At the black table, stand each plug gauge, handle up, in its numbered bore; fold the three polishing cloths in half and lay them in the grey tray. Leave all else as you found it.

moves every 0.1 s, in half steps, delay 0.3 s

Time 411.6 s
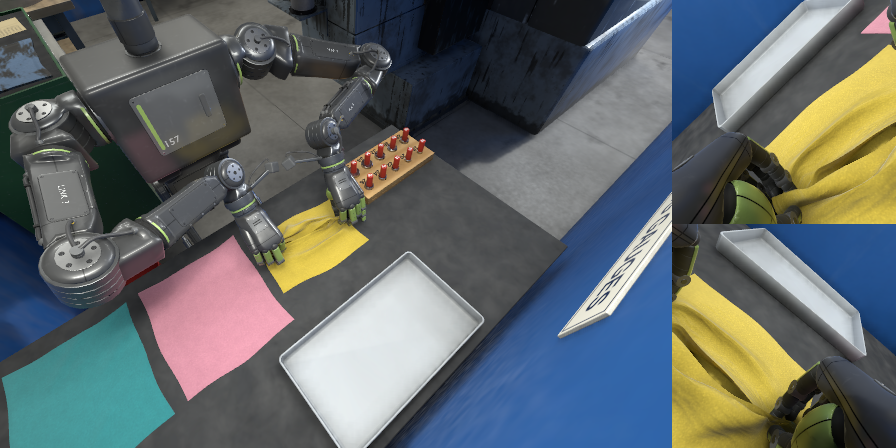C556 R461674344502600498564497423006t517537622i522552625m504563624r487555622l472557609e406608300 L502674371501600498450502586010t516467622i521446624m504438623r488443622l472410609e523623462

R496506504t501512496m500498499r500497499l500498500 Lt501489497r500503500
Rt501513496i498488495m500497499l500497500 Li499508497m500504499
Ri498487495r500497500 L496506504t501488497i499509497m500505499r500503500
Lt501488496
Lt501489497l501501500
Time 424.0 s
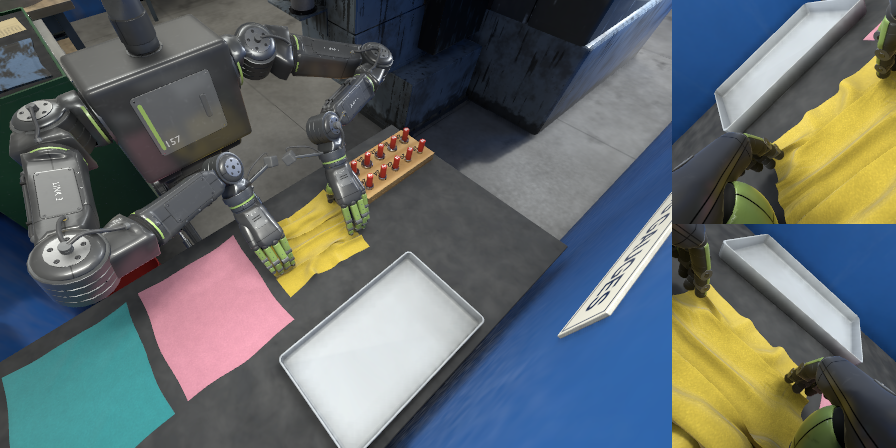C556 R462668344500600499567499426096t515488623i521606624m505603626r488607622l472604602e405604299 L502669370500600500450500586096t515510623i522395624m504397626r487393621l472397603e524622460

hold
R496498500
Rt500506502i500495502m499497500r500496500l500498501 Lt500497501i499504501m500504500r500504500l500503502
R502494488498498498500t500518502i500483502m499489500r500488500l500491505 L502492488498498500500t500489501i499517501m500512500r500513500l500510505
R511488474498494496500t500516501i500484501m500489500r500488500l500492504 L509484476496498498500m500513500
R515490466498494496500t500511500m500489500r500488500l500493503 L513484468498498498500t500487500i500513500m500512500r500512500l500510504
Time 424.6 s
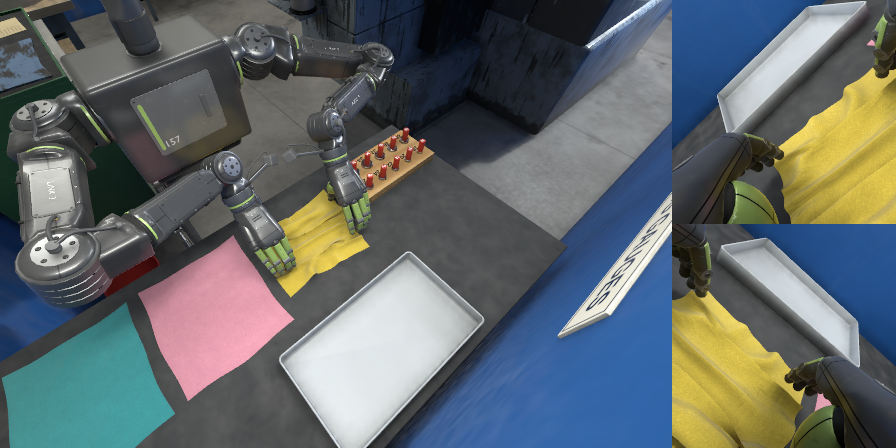C556 R462667343500600499567499426096t515488623i521606624m505606626r488607622l472604602e404603299 L503668369500600500450500586096t515512623i522395624m504394625r487393621l472397603e524621460

R517496464500494498500t500508499i500492499m500489500r500488500l501489503 L515492466t500489500i500513500m500512500r500512500l500511502
R517498464500496500500t500512500i500489500m500488500r500488500l500487502 L515496466t500487500i500513500m500512500r500512500l500510501
R517498466500496500500t500512500i500488500m500488500r500488500l500489500 L515498468t500487500i500512500m500512500r500512500l500513500
R517498466500494500500t500504500i500495500m500489500r500494500l499493499 L515498470t500489500i500505500m500512500r500512500l500511500
R517500468500494500500t500502500i500496500m500495500r500495500l499499499 L513500470t500490500i500505500m500507500r500507500l500506500
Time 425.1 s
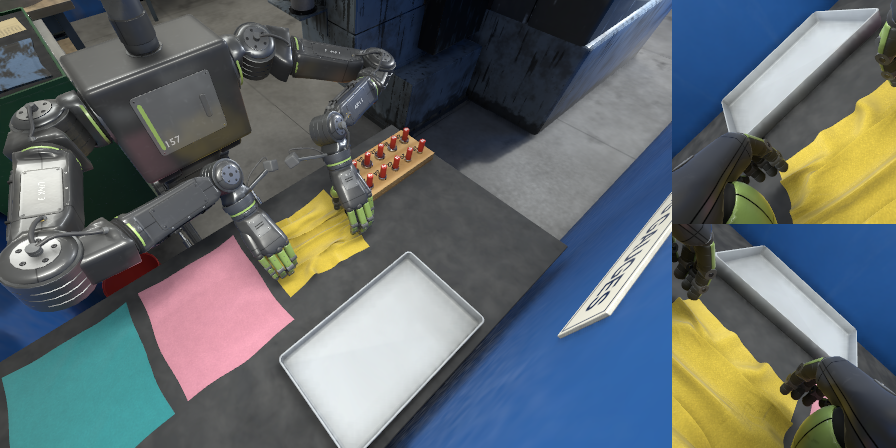C556 R466665336502600498570497429068t515506625i521588625m504591626r488590622l473590609e399601297 L506666363501600499448501586068t515496624i521415625m504411625r487410621l472411609e525623454

R513506472500496500500t500502500m500496500r500496500l500499500 L511504474t500497500m500505500r500505500l500503500
R509512478500496498500t500503500i500497500m500500499l500499500 L507510480500498500500t500497500m500503500r500503500
R504514488t500501500i500499500m500498500 L502512490t500500499m500501500
R500510496500498500500t500504500i500497500m500498500 L498510498t500494499i500503500m500501500
Rt500501500i501500500m500499500 Lt500499500i501500500
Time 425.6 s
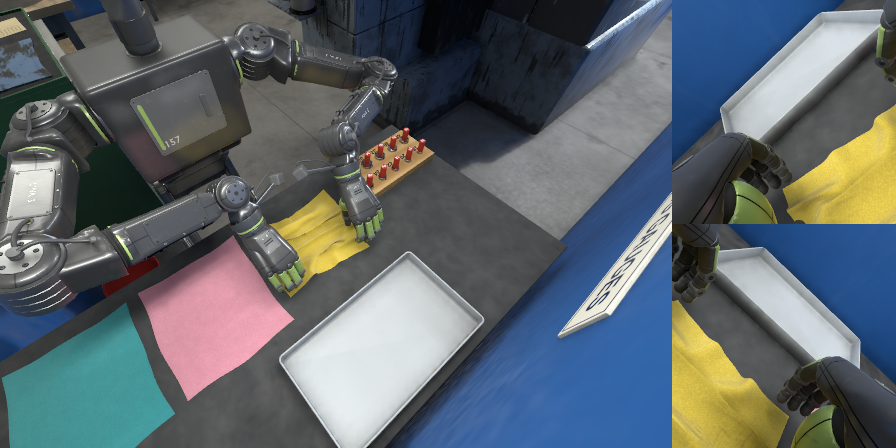C556 R471666327501600499574498432045t515516625i521576625m504577626r488577622l472579609e396600295 L510666355500600499449501586038t515480624i521428625m504426625r487425622l472425609e525625448

R498500502i500501500 Lt500493499i500503499m500502499
Ri500501500 L498498500t500501501i500498500m500501500
hold
L498498500
hold
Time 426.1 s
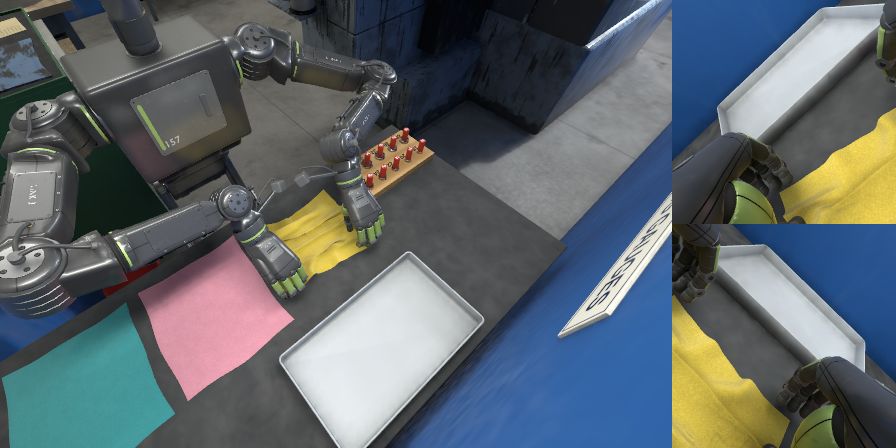C556 R472668325501600499575498434041t515519625i521575625m504575625r488576622l472578609e395601295 L511669353500600499448501585033t515477624i521430625m504428625r487428621l472426609e525626447

hold
L498498500
R498500502 L498502500
R496504502 L498506500
R496508502 L496508502
R494510502 L496510502
R494512504 L496512502
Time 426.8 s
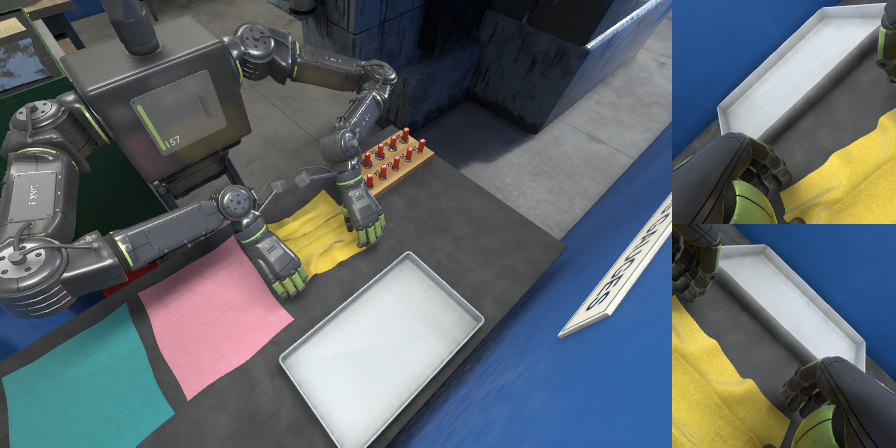C556 R472669326501600499575498433041t515519625i521575625m504575625r488576622l472578609e395602295 L511669353500600499448501585035t515478625i521428625m504429625r487428621l472426609e525626447

R496510504 L498510500
R496506502 L498508500
R496504502
L496502500
hold
